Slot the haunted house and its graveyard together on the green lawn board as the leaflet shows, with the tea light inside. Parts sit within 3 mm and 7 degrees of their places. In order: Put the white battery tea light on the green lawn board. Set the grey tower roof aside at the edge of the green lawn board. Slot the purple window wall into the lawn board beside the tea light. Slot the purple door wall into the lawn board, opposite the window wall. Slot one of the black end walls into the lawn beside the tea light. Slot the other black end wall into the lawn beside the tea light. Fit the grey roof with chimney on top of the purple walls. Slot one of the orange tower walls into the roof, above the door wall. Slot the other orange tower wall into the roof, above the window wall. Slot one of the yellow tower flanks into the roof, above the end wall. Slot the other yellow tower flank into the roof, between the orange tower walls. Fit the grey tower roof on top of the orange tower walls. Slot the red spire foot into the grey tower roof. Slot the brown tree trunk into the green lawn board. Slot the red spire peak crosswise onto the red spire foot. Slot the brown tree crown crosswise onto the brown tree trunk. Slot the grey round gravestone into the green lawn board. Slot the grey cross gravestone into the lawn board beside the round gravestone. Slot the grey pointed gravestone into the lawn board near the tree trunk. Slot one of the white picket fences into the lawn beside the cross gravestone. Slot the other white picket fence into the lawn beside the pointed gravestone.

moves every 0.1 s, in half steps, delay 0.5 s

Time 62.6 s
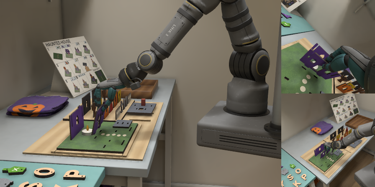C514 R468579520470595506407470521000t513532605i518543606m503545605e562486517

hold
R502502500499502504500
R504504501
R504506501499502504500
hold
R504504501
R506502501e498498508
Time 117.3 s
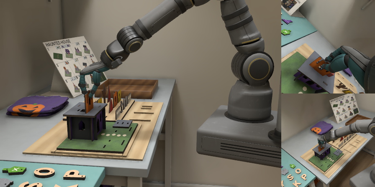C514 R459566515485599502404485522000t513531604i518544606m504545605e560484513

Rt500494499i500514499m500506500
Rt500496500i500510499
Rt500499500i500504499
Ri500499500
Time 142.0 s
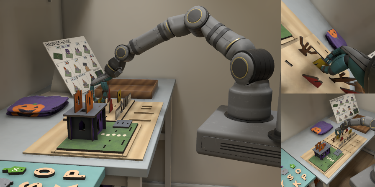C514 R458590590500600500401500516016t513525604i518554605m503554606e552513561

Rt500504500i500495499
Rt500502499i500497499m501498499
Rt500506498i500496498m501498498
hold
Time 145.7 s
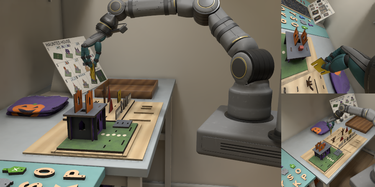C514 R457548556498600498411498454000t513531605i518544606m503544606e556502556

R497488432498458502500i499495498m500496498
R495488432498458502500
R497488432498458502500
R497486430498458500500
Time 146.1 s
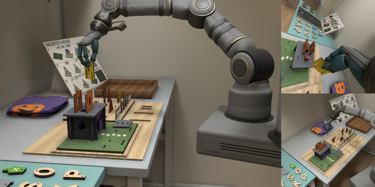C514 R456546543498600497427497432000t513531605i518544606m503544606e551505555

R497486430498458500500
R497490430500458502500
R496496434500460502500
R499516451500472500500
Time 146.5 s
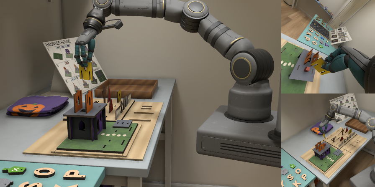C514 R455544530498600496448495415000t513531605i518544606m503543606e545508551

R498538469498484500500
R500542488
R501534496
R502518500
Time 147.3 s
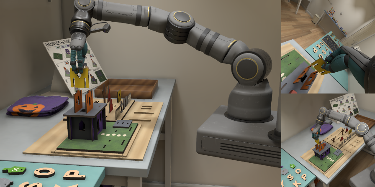C514 R454547510499600494486494401000t513531605i518544606m503543606e532516540

R502512502500494500500
R500524500500494500500
R500532500
R502532500
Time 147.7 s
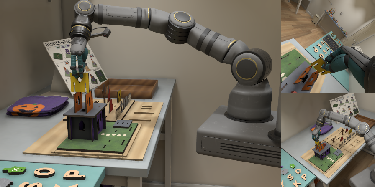C514 R454549510499600494486494401000t513531605i518544606m503543606e532516541

R502528502
R502520502
R500516500
R502510500
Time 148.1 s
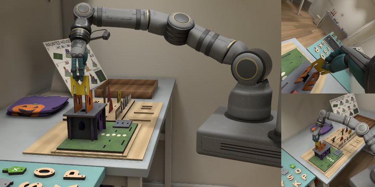C514 R454552510500600494489494401000t513531605i518544606m503543606e532518541

hold
hold
hold
R500492502
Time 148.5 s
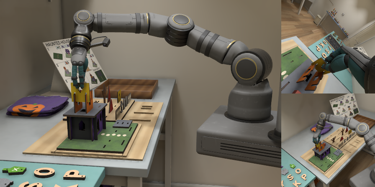C514 R454557510500600494489494401000t513531605i518544606m503543606e532519543

R500486502
R502488502500498500500
hold
hold
hold
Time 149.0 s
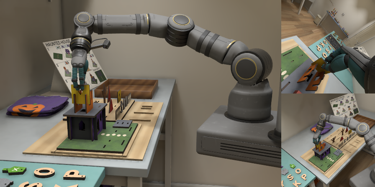C514 R454558510500600494489494401000t513531605i518544606m503543606e532519544

hold
hold
hold
R500504500
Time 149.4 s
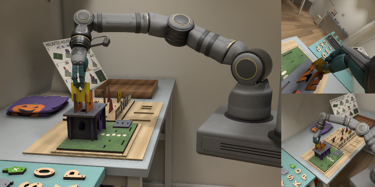C514 R455557510500600494490494401000t513531605i518544606m503543606e532519543

R498508500
R500512500502500500500
R500512502
hold
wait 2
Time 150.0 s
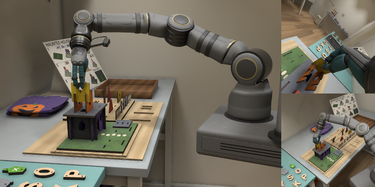C514 R454557510500600494490494401000t513531605i518544606m503543606e532519543

hold
hold
hold
hold
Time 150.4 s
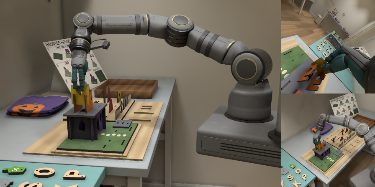C514 R454559510500600495490495401000t513531605i518544606m503543606e532519543

R502510500
R502520500e502510513
R502526502
R502524502
R500520502
R500516500t500505498i499497499m501498499
Rt500502500i500499500m500499500
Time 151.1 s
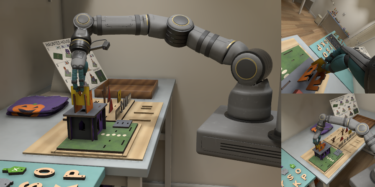C514 R454560510500600495490495401000t513531605i518544606m503543606e532519543

Rt500499500i500501500m500501500
Ri500501500
Rt500498500i500502500m500502500
Rt500498500i500503500m500503500
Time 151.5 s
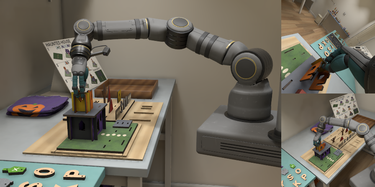C514 R454565510500600495490495401000t513531605i518544606m503543606e532521545

Rt500494500i500507500m500507500
Ri500508499m500509499
Rt500497499
hold
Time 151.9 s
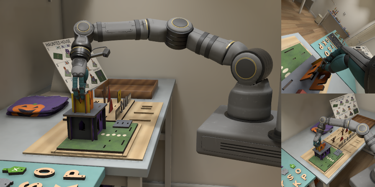C514 R454565510500600495490495401003t513529605i518545606m503544606e532522545

Rt500501500i500501500
hold
hold
hold
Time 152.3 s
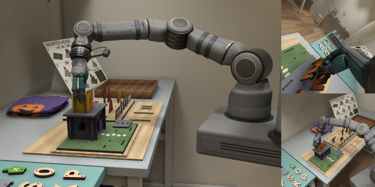C514 R454565510500600495490495401014t513525605i518552605m503551605e532522545

hold
R502484502
R501466506
R503440515
R507430528498504502500
R512446555498516502500
R516474585498530502500
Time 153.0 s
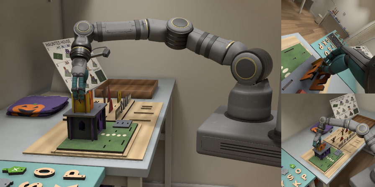C514 R454565510500600495490495401016t513525605i518554605m503554605e532522545

R519502601498540502500
R520516606498542502500
R523524604498544502500
R523526604500544502500
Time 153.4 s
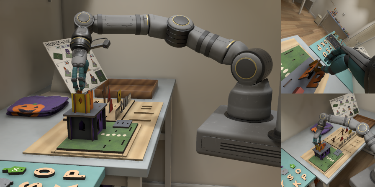C514 R455557512499600494489494401016t513525605i518554605m503554605e533519544

R521526604499542504500
R520524606499542504500
R520524606497542504500e552502535
R521524604498542502500
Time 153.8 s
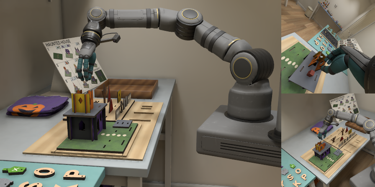C514 R458555529496600493468492406016t513525605i518554605m503554605e543514555

R521526604498542502500
R519526601500544502500
R521526604499544504500
R521524604499542504500
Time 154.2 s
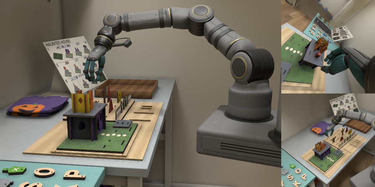C514 R461560548493600494443491418016t513525605i518554605m503554605e554511562

R521524604497542504500
R519524603498544502500
R519526603500544502500
R519526603500544502500
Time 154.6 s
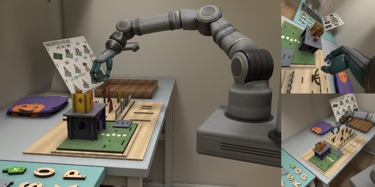C514 R465564567490599495423489437016t513525605i518554605m503554605e562512567

R519526603499542504500
R521526604499542504500
R521526604499542504500
R519524600500542502500
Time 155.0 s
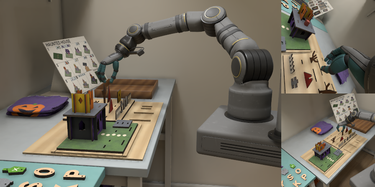C514 R469569586487599496409486460016t513525605i518554605m503554605e568513570

R517528593500540502500
R515532580500534502500
R509536551500522502500
R504534523
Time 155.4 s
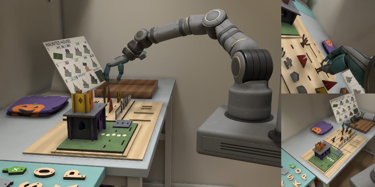C514 R472574606485599499402485486016t513525605i518554605m503554605e569516572

R501524504
R500510500
hold
hold
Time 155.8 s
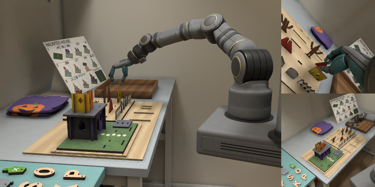C514 R476579623483599502402483512016t513525605i518554605m503554605e568520574

hold
hold
hold
hold
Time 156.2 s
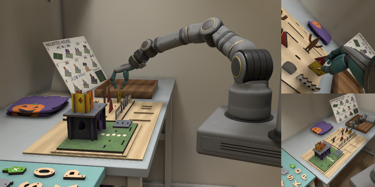C514 R476584626483599503403483516016t513525605i518554605m503554605e568523575

hold
R500510498
R500522498
R500530498
R500528500
R500518500
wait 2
Rt500503500i500498500m501497500
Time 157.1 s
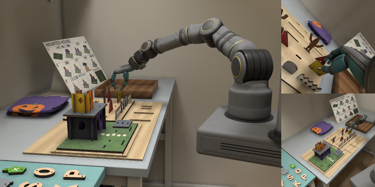C514 R476586626483598503403483516016t513525605i518554605m503554605e568523575

Rt500505500i500495500m501495500
Rt500505500m500495500
Rt500505500i500495500m500495500
Rt500505500i500495500m500495500
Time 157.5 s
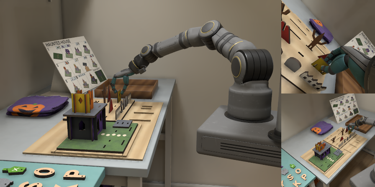C514 R476590626483599503403483516016t513525605i518554605m503554605e567525575

Rt500505500i500495500m500495500
Rt500505500i500495500m500495500
Rt500503499i500498499m500499499
Rt500507497i499496498m500499499
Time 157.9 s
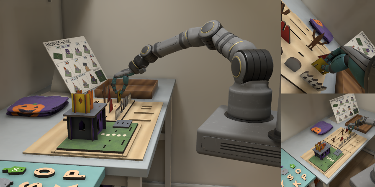C514 R476590626483599503403483516007t513530605i518549605m504550605e568525575

Rt500508497
R498498500t500509497i499495498m500497499
R498488500m500496499
R500478500
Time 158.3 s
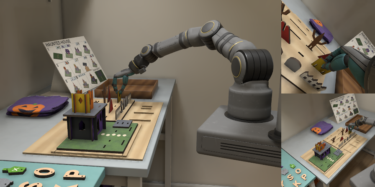C514 R476590626483599503403483516001t513532606i518546606m503546606e568525575

R500470500
R500470500
R500480500
hold
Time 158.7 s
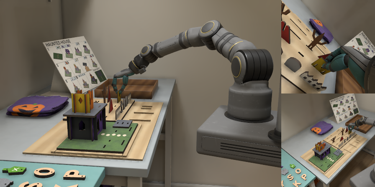C514 R476590626483599503403483516000t513533605i517546605m503546606e567525575

hold
hold
R498482498
R498466491500498500500
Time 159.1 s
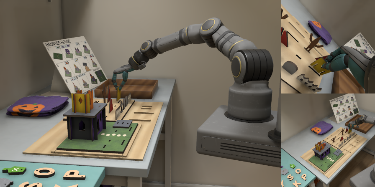C514 R476585626483599503403483516000t513533605i517546605m503546606e568523575

R495450473500490500500
R491446449500480500500
R488448426500468500500
R483458411500460500500
R482466403500456500500e509488496
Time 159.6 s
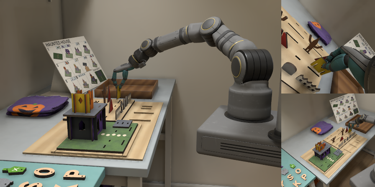C514 R476583626483599503403483516000t513533605i517546605m503546606e568522574

R481468400500456500500e505490497
R481468400500456500500e499492496
R480468402500456500500
R483470401500456500500
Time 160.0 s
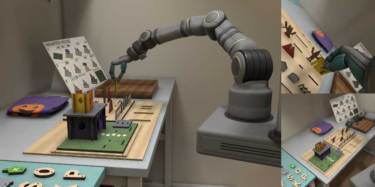C514 R474573616483598501402483502000t513533605i517546605m503546606e569516572

R483468401500456500500
R481468400502456500500
R480468402502456500500
R480468402500456500500
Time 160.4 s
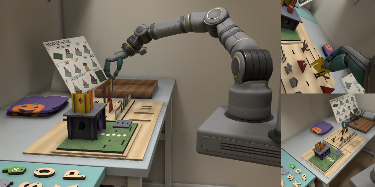C514 R471567597483599497405483474000t513533605i517546605m503546606e570514571

R482468403500456498500
R482468403500456498500
R480470402500456500500
R481470400500456500500
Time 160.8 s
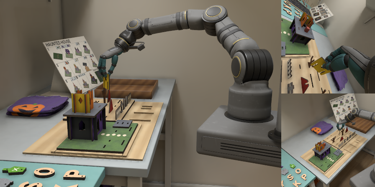C514 R467562579484599494416483449000t513533605i517546605m503546606e568512569

R481468400500456500500
R481468400500456500500
R482468403500456500500
R482468403502456500500
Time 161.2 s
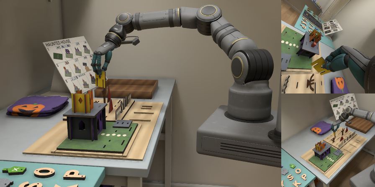C514 R464556560487599490434484427000t513533605i517546605m503545606e561511566

R482472405502458500500
R484484415500464500500
R487496432500472500500
R494512460500482500500
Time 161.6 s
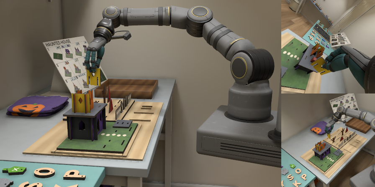C514 R460550542490599487457484411000t513533605i517546605m503545606e552512561

R497520483
R500516498
hold
Rt501507498i500495499m500496498
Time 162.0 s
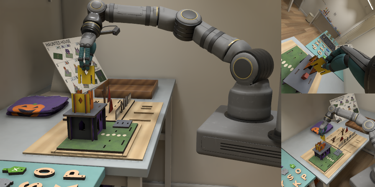C514 R457546525494599486481485403000t513533605i517546605m503545606e540515552

hold
hold
hold
hold
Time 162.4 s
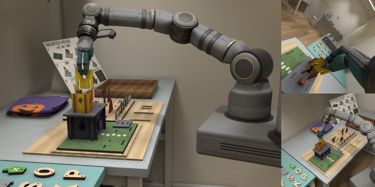C514 R456549521495599486486485402000t513533605i517546605m503545606e537517549

R502500502
hold
hold
hold
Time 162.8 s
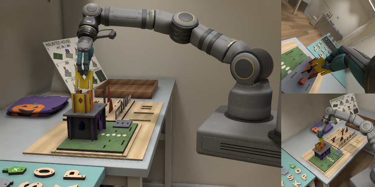C514 R456549521494599486486485402000t513532605i518545606m503545605e537517549

R500506500502496492500
R500514500503494486500
R498526500504494489500
R500534500
R502536502
R502532502
R500524502
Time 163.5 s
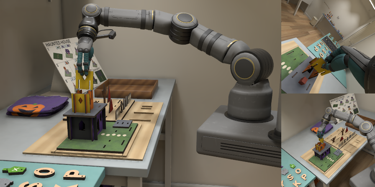C514 R457550521497599486487486402000t513532605i518545606m503545605e536518549

R502520500
hold
hold
Rt499508497
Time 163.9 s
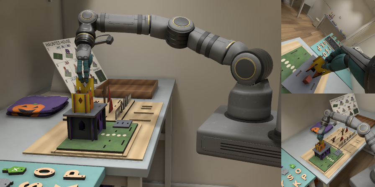C514 R456556521501599488489488401000t513532605i518545606m503545605e533521547

hold
hold
R500510500
R500520500502498498500
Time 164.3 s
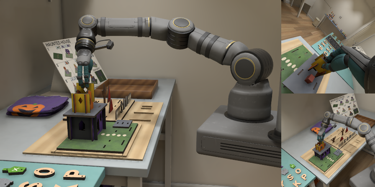C514 R457559521501599488489488401000t513532605i518545606m503545605e534522548

R500526502
R500524500
R502520502
R502514502t500506499i500496499m501498499
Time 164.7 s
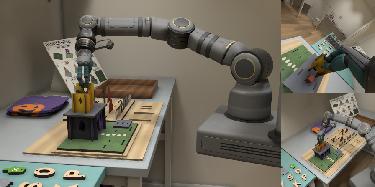C514 R457559521501599488489488401000t513532605i518545606m503545605e534521548

R500508502t500502500i500499500m500499500
Rt500499500i500501500m500501500
hold
R502500500t500498500i500502500m500502500
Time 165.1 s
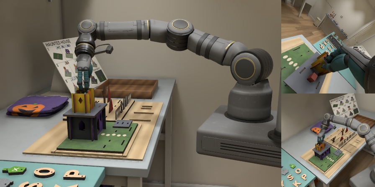C514 R456564521502599489489489401000t513532605i518545606m503545605e533523548

Rt500497500i500503500m500503500
Rt500494500i500507500m500506500
Ri500507499m500507499
Rt500496499i500505499m500505500
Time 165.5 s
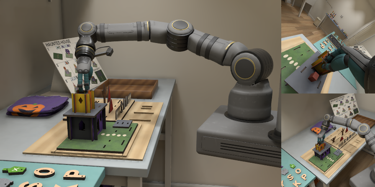C514 R456565521502599489489489401002t513531605i518546606m503545606e533524549

hold
hold
hold
hold
